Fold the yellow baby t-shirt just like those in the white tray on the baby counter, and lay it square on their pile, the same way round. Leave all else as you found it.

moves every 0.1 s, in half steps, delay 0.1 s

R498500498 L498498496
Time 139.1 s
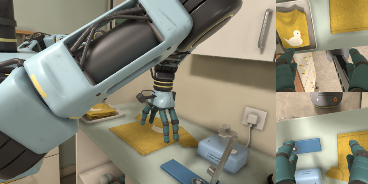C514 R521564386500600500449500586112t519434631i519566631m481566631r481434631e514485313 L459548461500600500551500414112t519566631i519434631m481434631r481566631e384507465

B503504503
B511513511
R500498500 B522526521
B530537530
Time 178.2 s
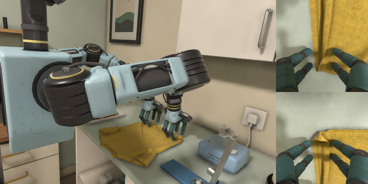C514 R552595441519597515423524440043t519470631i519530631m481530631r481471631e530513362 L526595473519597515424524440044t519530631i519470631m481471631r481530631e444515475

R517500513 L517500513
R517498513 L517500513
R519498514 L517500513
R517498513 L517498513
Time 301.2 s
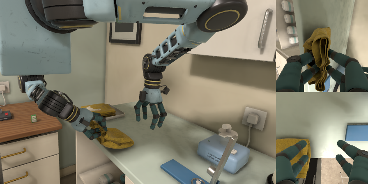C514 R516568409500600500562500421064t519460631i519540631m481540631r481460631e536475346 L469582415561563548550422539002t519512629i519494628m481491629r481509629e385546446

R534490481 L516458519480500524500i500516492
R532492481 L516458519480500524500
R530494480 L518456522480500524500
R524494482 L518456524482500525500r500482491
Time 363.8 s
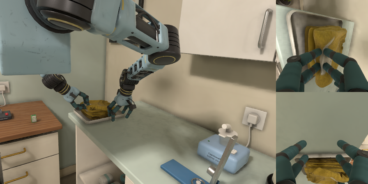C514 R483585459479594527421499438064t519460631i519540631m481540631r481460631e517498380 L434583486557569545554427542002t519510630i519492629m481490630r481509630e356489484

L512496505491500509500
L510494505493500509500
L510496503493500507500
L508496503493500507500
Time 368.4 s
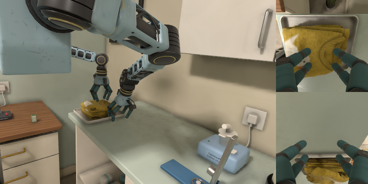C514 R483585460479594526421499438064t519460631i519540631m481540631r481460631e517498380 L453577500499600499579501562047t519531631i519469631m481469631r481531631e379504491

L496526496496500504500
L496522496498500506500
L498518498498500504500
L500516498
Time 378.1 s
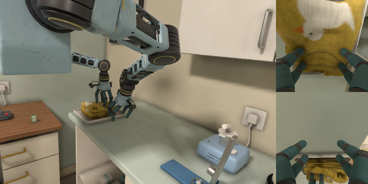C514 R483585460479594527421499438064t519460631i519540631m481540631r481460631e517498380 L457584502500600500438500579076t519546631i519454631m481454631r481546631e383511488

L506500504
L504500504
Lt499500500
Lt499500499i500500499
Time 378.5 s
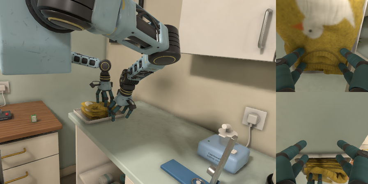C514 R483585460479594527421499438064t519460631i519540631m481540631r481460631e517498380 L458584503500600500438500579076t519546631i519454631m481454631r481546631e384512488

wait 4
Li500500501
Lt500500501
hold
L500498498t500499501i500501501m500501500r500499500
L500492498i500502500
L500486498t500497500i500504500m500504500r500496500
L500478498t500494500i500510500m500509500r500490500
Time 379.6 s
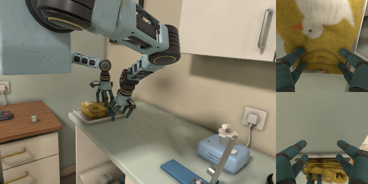C514 R483585460479594527421499438064t519460631i519540631m481540631r481460631e517498380 L458584503500600500438500579075t518545631i519455631m481455631r481546631e384512488

L500470496t500493500i500511500m500510500r500489500
L497462494t500494500i500508500r500492500
L493454489t500495500m500505500r500495500
L483452483t500506500i500491500m500491500r500509500
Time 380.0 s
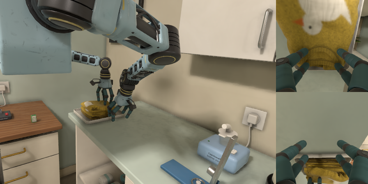C514 R483585460478594526421499438064t519460631i519540631m481540631r481460631e517498380 L458580503500600500438500579059t518539631i519464631m481464631r481536631e383510489

L474456476500500502500
L476470478
hold
hold
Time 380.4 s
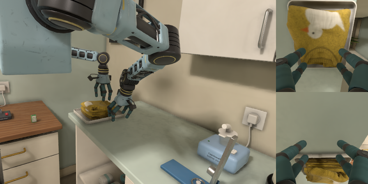C514 R483585460478594526421499438064t519460631i519540631m481540631r481460631e517498380 L455574501500600500438500579071t518544631i519457632m481456631r481543631e379507489

hold
hold
L493496491
L485494485
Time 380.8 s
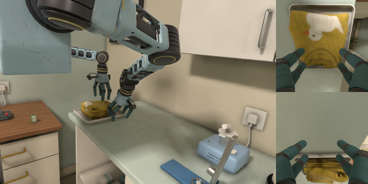C514 R483585460478594526421499438064t519460631i519540631m481540631r481460631e517498380 L454573500500600500438500579073t518544631i519455631m481455631r481545631e379507489

L472492476
L462492469
L455494462
L451496460
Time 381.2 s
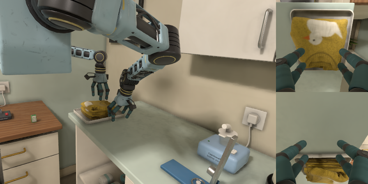C514 R483585460478594526421499438064t519460631i519540631m481540631r481460631e517498380 L451572497500600500438499579073t518544631i519455631m481455631r481545631e375504489

L451500458
L453506460
L461512465
L470518473
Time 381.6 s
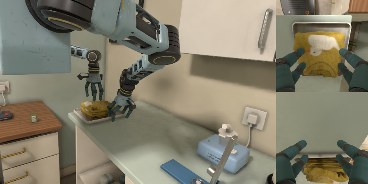C514 R483585460478594526421499438064t519460631i519540631m481540631r481460631e517498380 L443572492500600500438499579073t518544631i519455631m481455631r481545631e369499488

L481524482
L491526491
L498526496
L502524498
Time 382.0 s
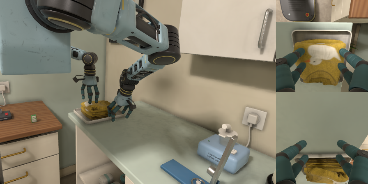C514 R483585460479594527421499438064t519460631i519540631m481540631r481460631e517498380 L439576489500600500438500579073t518544631i519455631m481455631r481545631e366498488

L502522500
L502518500500500498500
L500512498
L500506498
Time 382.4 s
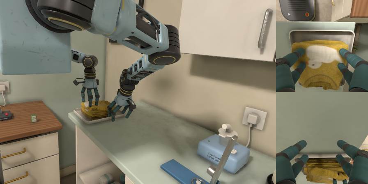C514 R483585460479594526421499438064t519460631i519540631m481540631r481460631e517498380 L440580489500600500438500579073t518544631i519455631m481455631r481545631e367500487

hold
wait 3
L500500498
L500502498
L500504498502500502500
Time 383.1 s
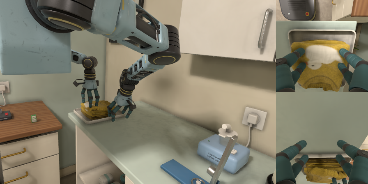C514 R483585460479594526421499438064t519460631i519540631m481540631r481460631e517498380 L440581489500600500438500579073t518544631i519455631m481455631r481545631e367500487

L500504498
L500504498
L500504498500500500500
L500506496
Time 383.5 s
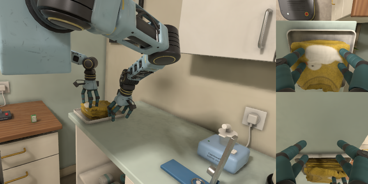C514 R483585460479594526421499438064t519460631i519540631m481540631r481460631e517498380 L440581489499600500438499579073t518544631i519455631m481455631r481545631e368501487

L500506496
L500506498
L500506498
hold
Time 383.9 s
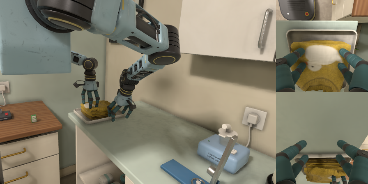C514 R483585460479594527421499438064t519460631i519540631m481540631r481460631e517498380 L440582489500600500438500579073t518544631i519455631m481455631r481545631e368502487

L500506498
hold
L500506498
L500506498
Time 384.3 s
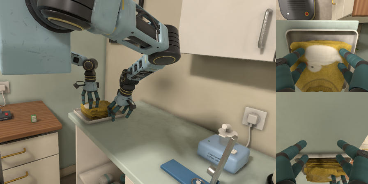C514 R483585460479594527421499438064t519460631i519540631m481540631r481460631e517498380 L440583489500600500438500579073t518544631i519455631m481455631r481545631e368502487

L500506498
L500506498t501501500
L500508498i500500499
L500508498m500501499
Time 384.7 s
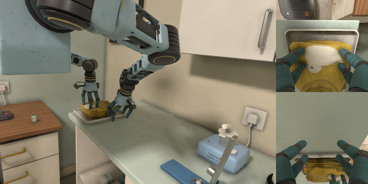C514 R483585459479594527421499438064t519460631i519540631m481540631r481460631e517498380 L440584489500600500438500579074t519545631i519455631m481454631r481545631e368503487

L500510498
L500498498
hold
Lm500501501
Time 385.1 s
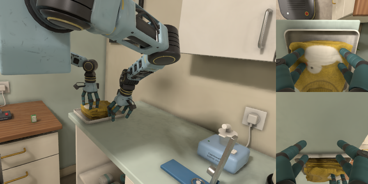C514 R483585459479594527421499438064t519460631i519540631m481540631r481460631e517498380 L440584489500600500438500579074t519545631i519455630m481455630r481545631e368503487

Li500500501
hold
Lt499501500
hold
Lt499501499
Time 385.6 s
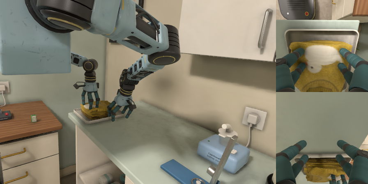C514 R483585459479594527421499438064t519460631i519540631m481540631r481460631e517498380 L440584489500600500438500579075t518545631i519455631m481455631r481545631e368502487

hold
hold
Lm500501501
hold
hold
Lr500500499
L498502498t501500500
Lt501500501
Li500501500m500501500
Lt500499501
Lr500500501
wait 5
Lr500501500
hold
hold
Lm500502499
Lt500500499
L500498498
L500496498
L500490498
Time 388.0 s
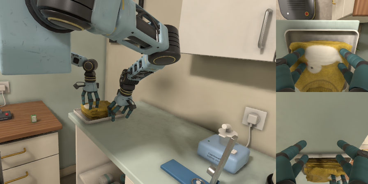C514 R483585459479594527421499438064t519460631i519540631m481540631r481460631e517498380 L440584489500600500438500579074t519545631i519455631m481455630r481545631e368502487

L498486498m500501501
L498480498
L498474498t500500501
L500468496m500500501
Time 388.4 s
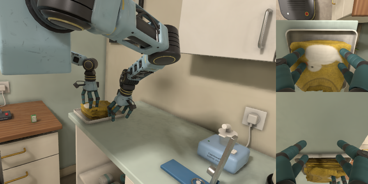C514 R483585460479594526421499438064t519460631i519540631m481540631r481460631e517498380 L440582489500600500438500579074t519545631i519455631m481456631r481545631e367501487

L500464496i500499500m500499500
L500458496
L500452498
L496442496
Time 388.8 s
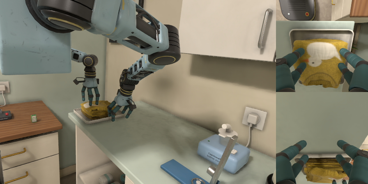C514 R483585460479594526421499438064t519460631i519540631m481540631r481460631e517498380 L440576489500600500438500579074t519545631i519455631m481455631r481545631e366498488

L493436493
L485430487
L479428484
L468430477
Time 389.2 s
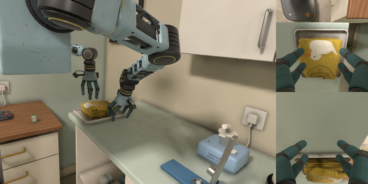C514 R483585460478594526421499438064t519460631i519540631m481540631r481460631e517498380 L439566489500600500438500579074t519545631i519455631m481455631r481545631e364492488

L460434473
L452444470
L450454468
L454466470
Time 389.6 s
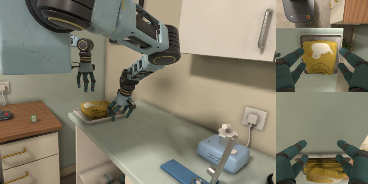C514 R483585460478594526421499438064t519460631i519540631m481540631r481460631e517498380 L432556485500600501438499579074t519545631i519455631m481455631r481545631e358480485

L460476475
L471486482
L483492489
hold
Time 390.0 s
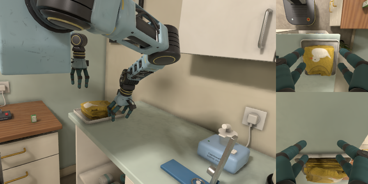C514 R483585459478594527421499438064t519460631i519540631m481540631r481460631e517498380 L426553482500600501438500579074t519545631i519455631m481455631r481545631e354472482

hold
hold
R501488492498500498500
R503478486
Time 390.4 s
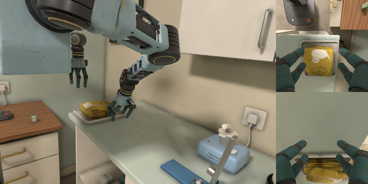C514 R483585460479594526421499438064t519460631i519540631m481540631r481460631e517498380 L426553481500600500438500579074t519545631i519455631m481455631r481545631e354472482

R503466482494500496500
R504458478495500494500
R502452472493500493500
R503450468491500491500
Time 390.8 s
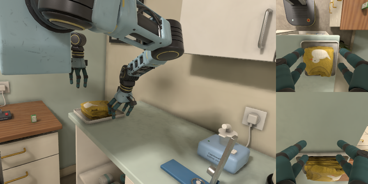C514 R483579457481595524421500438064t519460631i519540631m481540631r481460631e519493379 L426553481500600500438500579074t519545631i519455631m481455631r481545631e354472482

R503450462489500491500
R503450460489500491500
R502450454489500491500
R500452452487500491500
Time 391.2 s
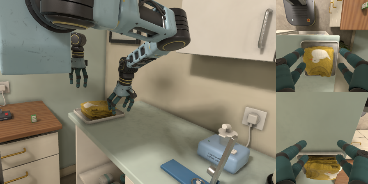C514 R484571451486597518421500439064t519460631i519540631m481540631r481460631e522486378 L426553481500600500438500579074t519545631i519455631m481455631r481545631e354472482

R498454446487500491500
R495456443487500491500
R493458441487500491500
R493460439487500489500
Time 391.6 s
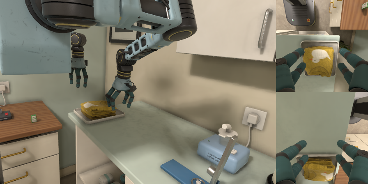C514 R484565444491599513421500439064t519460631i519540631m481540631r481460631e524481376 L426553481500600500438500579074t519545631i519455631m481455631r481545631e354472482

R491464439487500489500
R491468439487500491500
R489474441487498493500
R490478445489500493500
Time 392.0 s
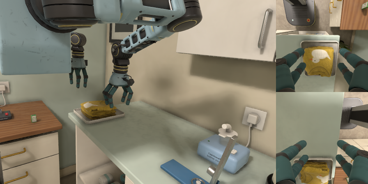C514 R482559433496600505421500439064t519460631i519540631m481540631r481460631e525473373 L426553481500600500438500579074t519545631i519455631m481455631r481545631e354472482

R490482449491500493500
R491486457493500493500
R494490469
R495494482
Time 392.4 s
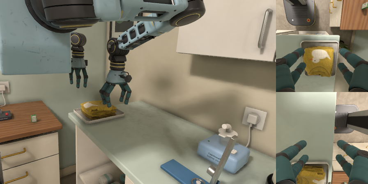C514 R481556427500600501421501439064t519460631i519540631m481540631r481460631e525471372 L426553481500600500438500579074t519545631i519455631m481455631r481545631e354472482

R499498490498500500500
hold
hold
hold
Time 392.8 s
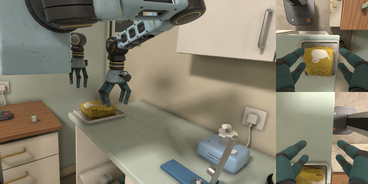C514 R481556426500600500421500439064t519460631i519540631m481540631r481460631e526470372 L426553481500600500438500579074t519545631i519455631m481455631r481545631e354472482

hold
hold
hold
hold
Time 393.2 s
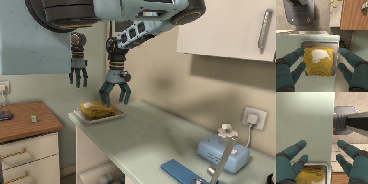C514 R481556426500600500421500439064t519460631i519540631m481540631r481460631e526470372 L426553481500600500438500579074t519545631i519455631m481455631r481545631e354472482

hold
hold
hold
hold
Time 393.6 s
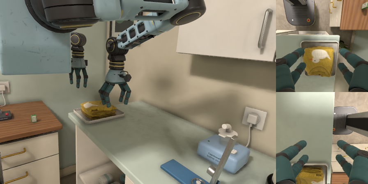C514 R481556426500600500421500439064t519460631i519540631m481540631r481460631e526470372 L426553481500600500438500579074t519545631i519455631m481455631r481545631e354472482

done
